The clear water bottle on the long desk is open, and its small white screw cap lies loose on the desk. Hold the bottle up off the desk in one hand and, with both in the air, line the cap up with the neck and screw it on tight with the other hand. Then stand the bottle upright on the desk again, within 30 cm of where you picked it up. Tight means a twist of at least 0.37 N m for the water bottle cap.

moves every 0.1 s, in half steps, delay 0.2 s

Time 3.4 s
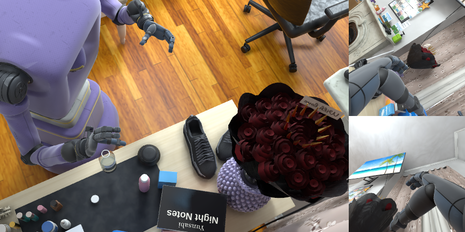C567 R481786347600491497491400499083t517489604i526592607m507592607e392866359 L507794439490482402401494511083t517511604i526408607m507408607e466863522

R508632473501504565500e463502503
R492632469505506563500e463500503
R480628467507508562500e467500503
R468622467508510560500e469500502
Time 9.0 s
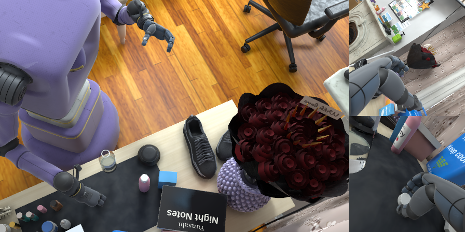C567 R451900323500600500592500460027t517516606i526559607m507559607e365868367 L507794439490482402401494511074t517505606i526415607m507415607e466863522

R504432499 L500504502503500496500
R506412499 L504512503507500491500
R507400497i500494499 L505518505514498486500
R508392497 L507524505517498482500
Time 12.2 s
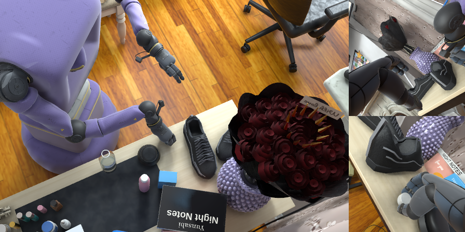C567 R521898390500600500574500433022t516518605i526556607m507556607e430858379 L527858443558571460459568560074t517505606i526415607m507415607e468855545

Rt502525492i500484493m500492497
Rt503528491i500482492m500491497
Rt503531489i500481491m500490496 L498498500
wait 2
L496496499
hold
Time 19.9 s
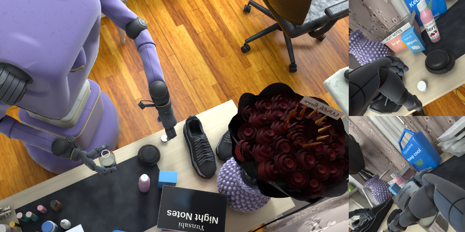C567 R465877360595507530531500405083t517488604i526592606m507592606e348867394 L519880392500600500448500585074t517505606i526415607m507415607e485835484

hold
hold
hold
hold
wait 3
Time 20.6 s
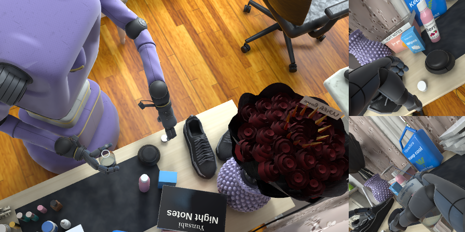C567 R467877361595507531531500405083t517488604i526592606m507592606e350868395 L519880392500600500448500585074t517505606i526415607m507415607e485835484

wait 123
R498498502500502500500
hold
hold
hold
Re500498488
Re500498488
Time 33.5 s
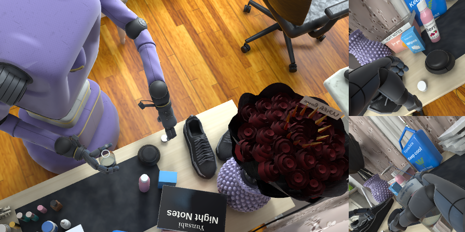C567 R467877361595507530530500405083t517488604i526592606m507592606e350868396 L519880392500600500448500585074t517505606i526415607m507415607e485835484

hold
L498498502
Re501500492
R500496500
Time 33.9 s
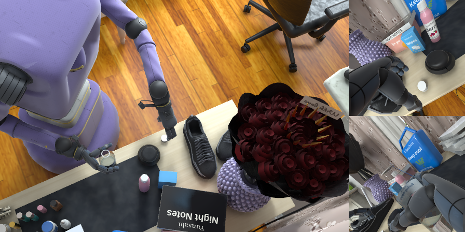C567 R467877361595508530530500405083t517488604i526592606m507592606e349868395 L519880392500600500448500585074t517505606i526415607m507415607e485834484

R498496500500500498500t500511502i500495500m500495500 L500506500t500495500i500505500m500505500
R496496501e500500498 L501522496e499492490
R495498503500502500500t500509501i500495500m500495500e498500500 L499540494t500496500i500505500m500505500e498488484
R495496503t500506500i500495500m500495500 L501554490t500496500i500505500m500505500e490490472
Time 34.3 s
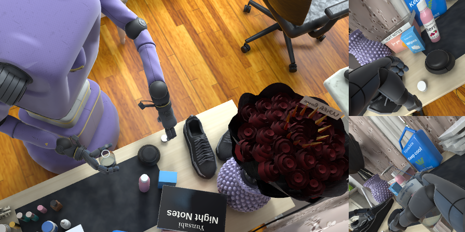C567 R467877361595507530530500405083t517491604i526591606m507591606e349868394 L519880392500600500448500585072t517503606i526416607m507416607e485835484

R495496503t500505500i500495500m500495500 L501560490t500496500i500505500m500505500e483494465
Rt500506500i500495500m500495500 L501554494t500496500i500505500m500505500e480502467
Rt500507500i500495500m500495500 L500544498t500496500i500505500m500505500e480508473
R498498502t500507500i500495500m500495500 L498534500t500496500i500505500m500505500
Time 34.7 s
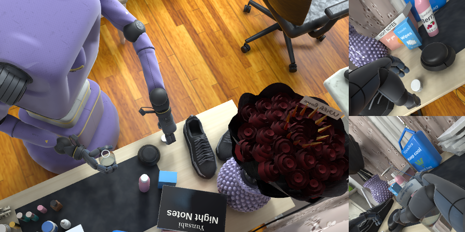C567 R466877361595507529529500404068t517501606i526585606m507585606e349867395 L519890390500600500448500585061t517498606i526422607m507422607e483833479

Rt500506500i500495500m500495500 L498522502t500496500i500505500m500505500
Rt500504500i500495500m500495500 Lt500496500i500505500m500505500
Rt500504500i500495500m500495500 Lt500496500i500505500m500505500
Rt500499500i500495500m500501500 Lt500496500i500505500m500505500
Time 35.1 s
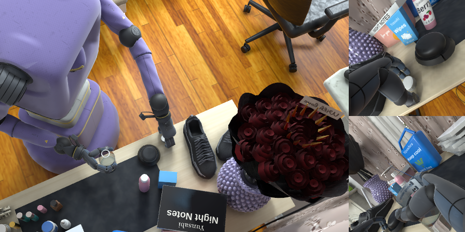C567 R466877361595507529529500404053t517509606i526578606m507578606e349868395 L520900389500600500448500585049t517493606i526429607m507429607e479834474

Rt500509499i500493500m500497500 Lt500496500i500505500m500505500
Rt501521496i500486498m500493499 Lt500496500i500505500m500505500
Rt502529493i500479496m500489499 Lt500495500i500505500m500505500
Rt502525494 Li500505500m500505500
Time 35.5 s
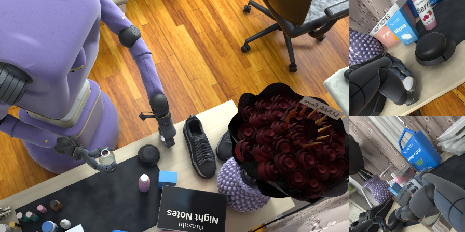C567 R466877361595507529529500404049t517511605i526575606m507575606e349868395 L520900389501600499448501585042t517490606i526433607m507433607e479834474

Rt501525493i500477495m500487498 Lt500495500i500505500m500505500
Rt501524494 Lt500495500i500505500m500505500
Ri500480495 Lt500495500i500505500m500505500
Lt500494500i500505500m500505500
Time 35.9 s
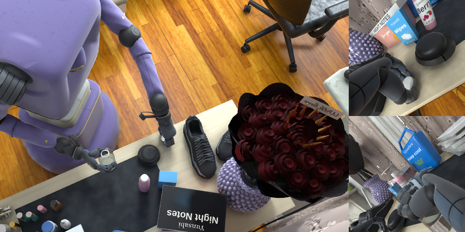C567 R466878361595507529529500404037t517518604i526571606m507571606e349868395 L520900389500600500448501585033t517487606i526438607m507438607e479834474

Lt500494500i500505500m500505500
Lt500499500i500501500m500503500
Lt501487497i500507497m500504498
Lt502476494i500514494m500508497
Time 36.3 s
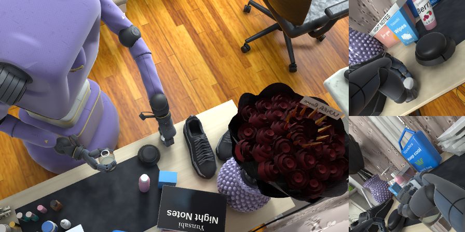C567 R466878361595507529529500404035t517519604i526569606m507569606e349868395 L520900389500600500448501585027t517485606i526443607m507443607e479834474

R496490501 L499494510500498500500t503468489i500519491m500511496
R494474501 L500478512500496500500m500510496
R490452501 L503452519498492500500t503469490i500520491m500511496e537480538
R486432500 L504428529498486500500m500512496e551468556
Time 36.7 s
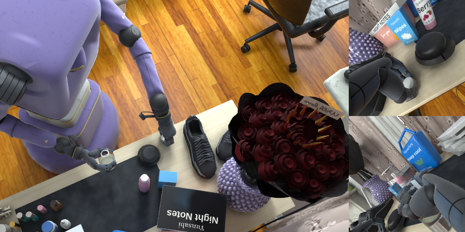C567 R466877361595507529529500404034t517519604i526569606m507569606e348867395 L520900389500600500448500585023t517483606i526444606m507444606e480834475

R496424514496496497500 L502414545496480499500e549472568
R517428537492492497500e507488434 L499404552494474499500e542476575
R538440558487490494500e535508454 L495398564494466499500e536476576
R555466570485490494500e557528484 L488400573492458501500e530478573
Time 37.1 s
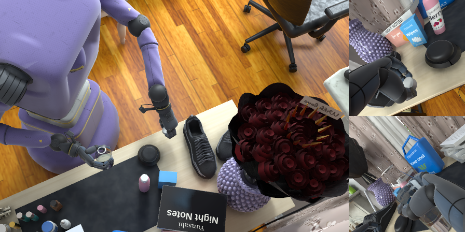C567 R464865361595507530530499405034t517519604i526569606m507569606e342863380 L521887395501600498439502579022t517482606i526444606m507444606e489830487

R564484576485488494500e570536506 L485398577490456501500
R568492576485488494500e575536513 L485398579490454499500
R567494572485488494500e577532513 L485398581492454499500
R565496566486488496500e575526515 L483400578492454501500
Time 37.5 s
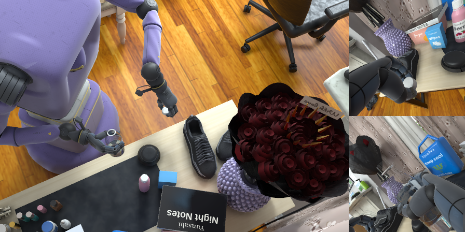C567 R475857376593506537537488408034t517519604i526569606m507569606e353867376 L519865410503600492419507558022t517482606i526444606m507444606e496824504

R566498564488490496500e574520519 L483400576490452501500
R564500562488492496500e574516523 L483398576490450501500
R563502557490492497500e571514524 L481410562490448503500e509460505
R563502553490492497500e571510526 L479422537487444504500e512442484
